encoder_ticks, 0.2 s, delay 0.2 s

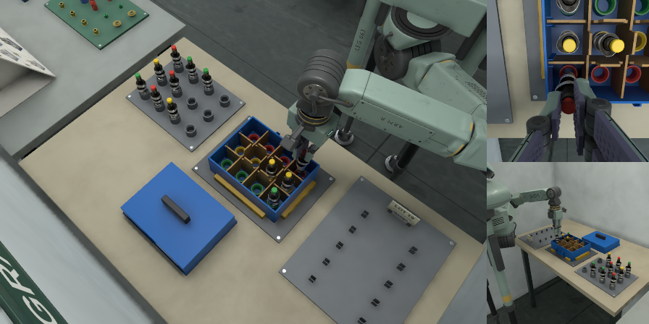R joints -55 104 64 127 63 101 -70, 553 -70 135, 0 0 -100, -13 -99 0, 11. Torso joints 583. Base. Camera 973 79 890, -38 -29 -88, -57 82 -2
1417,3234,2781,3496,2761,3193,1251,11,583,0,0,2048

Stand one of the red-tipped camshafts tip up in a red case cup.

1412,3208,2831,3531,2809,3160,1245,0,583,0,0,2048
